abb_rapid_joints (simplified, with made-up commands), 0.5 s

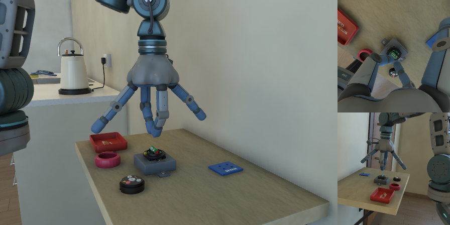R joints -27 71 8 104 0 68 60, 465 -166 92, 0 0 -100, -22 -98 0, 5, tips 0 -12 157, 124 0 138, 0 12 158, -124 0 138. Torso joints 541. Base. Camera 127 -651 250, 60 77 -21, 79 -62 0
MoveAbsJ [-27.1,70.5,8.3,103.8,-0.4,67.7,59.6], v10, fine, tool0;
g_MoveTo 4.9;
Set_thumb [0.0,-11.8,157.3];
Set_index [123.7,0.0,138.1];
Set_middle [0.0,12.1,157.7];
Set_ring [-123.7,0.0,138.5];
Set_torso [541.4];
Set_base [0.0,0.0,0.0];

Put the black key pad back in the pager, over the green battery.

MoveAbsJ [-27.0,70.4,8.2,103.6,-0.4,68.0,59.5], v10, fine, tool0;
g_MoveTo 48.5;
Set_thumb [0.0,-43.5,165.6];
Set_index [112.7,0.0,147.1];
Set_middle [0.0,42.0,165.6];
Set_ring [-112.7,0.0,147.5];
